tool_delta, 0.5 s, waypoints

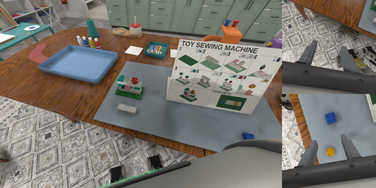R 527 377 89, -39 91 14, 33 0 95, 54. L -487 132 30, 6 86 50, 99 0 -11, 54. Base. Head -14 52. Camera 485, 0 79 62, 100 0 0

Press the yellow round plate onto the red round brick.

R451488515500499500500 L500500500 B500500500
